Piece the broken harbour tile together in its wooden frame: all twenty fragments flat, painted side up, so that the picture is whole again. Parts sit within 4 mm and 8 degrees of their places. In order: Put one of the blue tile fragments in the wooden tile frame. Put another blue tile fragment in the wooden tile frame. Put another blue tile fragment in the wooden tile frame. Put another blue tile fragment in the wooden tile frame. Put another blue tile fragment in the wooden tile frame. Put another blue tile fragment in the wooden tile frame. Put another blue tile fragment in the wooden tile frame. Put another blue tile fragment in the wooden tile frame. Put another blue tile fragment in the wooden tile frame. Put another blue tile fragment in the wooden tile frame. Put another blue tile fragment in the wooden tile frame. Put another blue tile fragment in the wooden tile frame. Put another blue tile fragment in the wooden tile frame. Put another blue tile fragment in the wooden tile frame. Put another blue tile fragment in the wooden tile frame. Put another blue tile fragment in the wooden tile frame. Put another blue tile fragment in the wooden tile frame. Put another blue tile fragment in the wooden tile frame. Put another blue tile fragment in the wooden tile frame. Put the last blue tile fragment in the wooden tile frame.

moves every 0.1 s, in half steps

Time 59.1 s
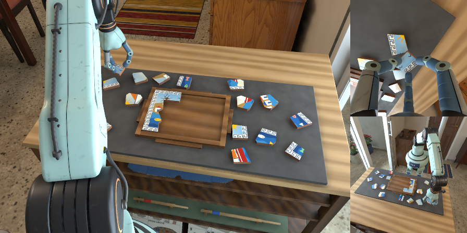C549 R439661458500600501527499596037t500475646i523512646m476514646e450555381

R611500440499484499500
R614500440499484499500
R614500440499484499500
R613500441499484499500
R614500440499484499500
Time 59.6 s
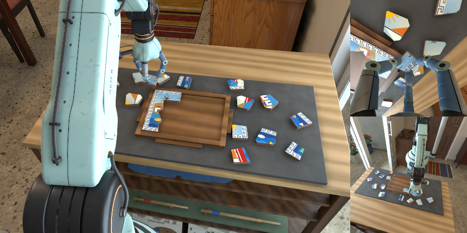C549 R470661442500600500512500599037t500475646i523512646m476514646e465543373

R613500441499486499500
R604500444499486499500
R586500455500488500500
R563504465500492500500
R539512479499496499500
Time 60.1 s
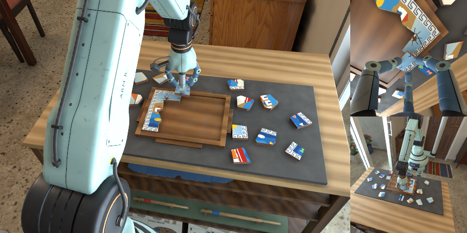C549 R495661429499600501500499600037t500475646i523512646m476514646e477539366

R521518489499496499500
R508518497
R500514500
R499506501
hold
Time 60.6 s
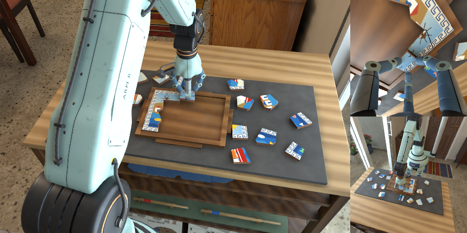C549 R498665427500600500499500600037t500475646i523512646m476514646e479541367

hold
R501502501500498500500
R501504501500496500500t500505499i493497498m508496497
R501510501i494498498m507496497
R500514500t500504499i495498498
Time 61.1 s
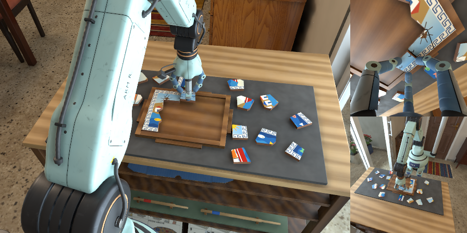C549 R498666428500600500497500600037t500475646i523512646m476514646e479541368

R499514501
R496508504m506497497
R497504503m506497498
hold
R500500500
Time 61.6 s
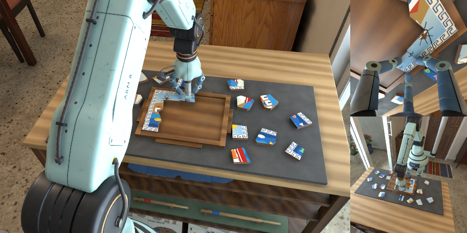C549 R498668428500600500497500600037t500475646i523512646m476514646e479543369

hold
Rt500503499i496499499m505497498
Rt500501499i498500499m503498499
R500498500t500496500i502502500m499501500
R500496500t500493501i505504501m496503501
R500494500t500493501i506504501
R500488500
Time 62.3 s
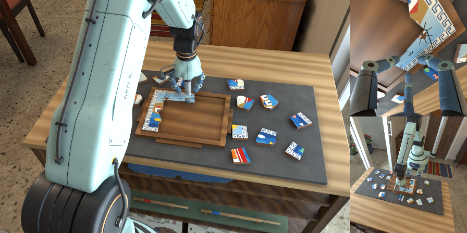C549 R498667428500600500497500600048t500468647i527516646m473516647e479542369

R497480503500502500500i502501500
R485470516500516500500
R470468535500536500500
R447478563500564500500
R426494584500586500500
